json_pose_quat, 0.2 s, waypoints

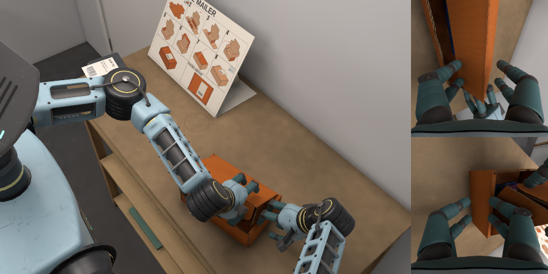R 513 -167 71, -14 57 -81, -19 79 59, 30, tips 18 -23 131, 19 24 132, -19 24 132, -19 -23 131. L 471 -94 139, 60 14 -79, 76 19 62, 58, tips 19 37 131, 19 -38 131, -19 -38 131, -19 37 131. Base. Camera 83 -454 1018, 39 50 -77, 79 -61 0
{"right": {"position": [0.513, -0.167, 0.071], "rotation": [0.035, 0.114, -0.944, -0.307], "gripper": 0.030, "thumb": [0.018, -0.023, 0.131], "index": [0.019, 0.024, 0.132], "middle": [-0.019, 0.024, 0.132], "ring": [-0.019, -0.023, 0.131]}, "left": {"position": [0.471, -0.094, 0.139], "rotation": [0.204, 0.583, 0.744, 0.255], "gripper": 0.058, "thumb": [0.019, 0.037, 0.131], "index": [0.019, -0.038, 0.131], "middle": [-0.019, -0.038, 0.131], "ring": [-0.019, 0.037, 0.131]}, "base": [0.000, 0.000, 0.000]}

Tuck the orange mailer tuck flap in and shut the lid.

{"right": {"position": [0.512, -0.166, 0.064], "rotation": [0.036, 0.113, -0.946, -0.300], "gripper": 0.016, "index": [0.019, 0.019, 0.131], "middle": [-0.019, 0.019, 0.131]}, "left": {"position": [0.474, -0.093, 0.137], "rotation": [0.204, 0.583, 0.744, 0.256], "thumb": [0.019, 0.036, 0.132], "middle": [-0.019, -0.037, 0.131]}}
